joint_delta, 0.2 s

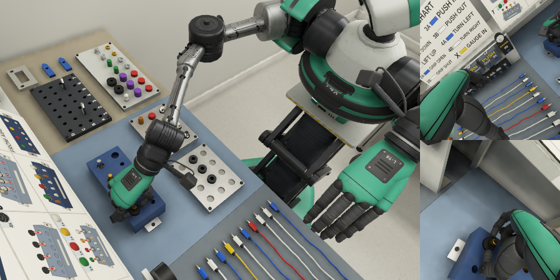R joints 91 23 -87 62 60 -59 47, 703 -103 53, -1 3 -100, 100 1 -1, 16, tips 16 25 106, 18 67 108, 6 45 63, -10 42 56, -22 42 51. L joints 104 55 -61 116 76 -100 55, 475 181 296, 0 0 -100, -100 0 0, 96, tips 15 12 123, 21 -106 124, 4 -106 125, -13 -107 122, -28 -104 102. Torso joints 236. Base. Camera 814 157 727, -47 -37 -80, -74 66 13

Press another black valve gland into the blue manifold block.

R514509509519505479500503t500498500i499503500m500498505r500498504l500500503 L499500500500500500500500 B500500500
